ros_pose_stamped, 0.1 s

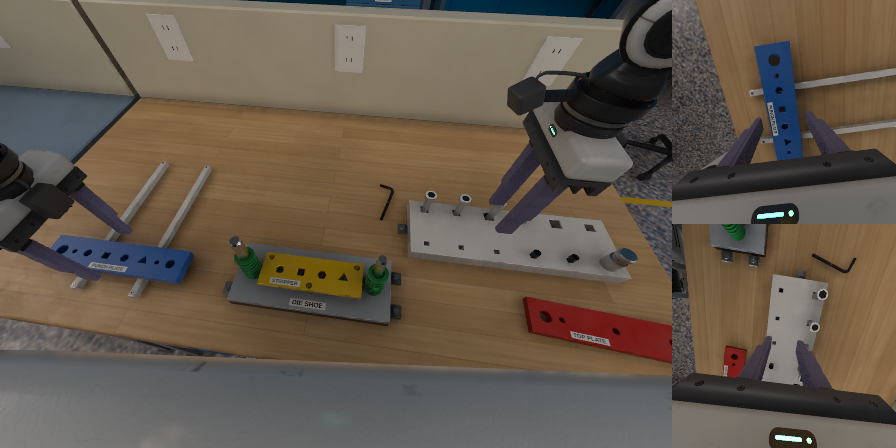R 400 -260 113, 0 0 -100, 99 -11 0, 46. L 338 409 53, 0 0 -100, 99 -10 0, 80. Camera 141 3 450, 56 2 -83, 4 -100 0
right_pose: {position: {x: 0.3996, y: -0.2603, z: 0.1129}, orientation: {x: -0.743, y: -0.669, z: 0.001, w: 0.001}}
right_gripper: {position: 0.0457}
left_pose: {position: {x: 0.3378, y: 0.4088, z: 0.0532}, orientation: {x: 0.743, y: 0.669, z: 0.000, w: 0.000}}
left_gripper: {position: 0.0797}

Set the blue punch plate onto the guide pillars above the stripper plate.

right_pose: {position: {x: 0.3996, y: -0.2599, z: 0.1132}, orientation: {x: -0.743, y: -0.669, z: 0.001, w: 0.000}}
left_pose: {position: {x: 0.3378, y: 0.4088, z: 0.0472}, orientation: {x: 0.743, y: 0.670, z: -0.001, w: 0.001}}
